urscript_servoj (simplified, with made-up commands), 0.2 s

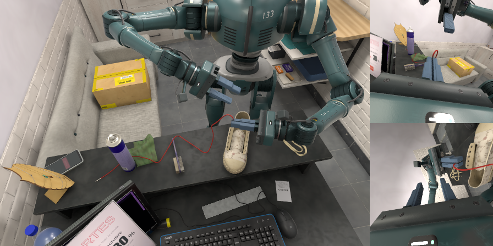R joints 111 52 -105 111 -31 33 37, 448 -33 279, 11 90 -42, -5 -42 -91, 44. L joints 47 31 -49 89 -48 55 -78, 477 -15 179, -8 -100 -4, -99 8 -8, 2. Torso joints 486. Base. Camera 951 -30 785, -59 -19 -79, -20 98 -9
right: servoj([1.9358, 0.9058, -1.8409, 1.9363, -0.5425, 0.5750, 0.6390])
right: rq_move(154)
left: servoj([0.8260, 0.5377, -0.8567, 1.5580, -0.8405, 0.9620, -1.3628])
left: rq_move(250)
set_torso([0.486])
set_base([0.000, 0.000, 0.0000])

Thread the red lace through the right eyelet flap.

right: servoj([1.9390, 0.9590, -1.8219, 1.9378, -0.5379, 0.6245, 0.6104])
left: servoj([0.8354, 0.5451, -0.8652, 1.5678, -0.8539, 0.9535, -1.3504])
left: rq_move(255)
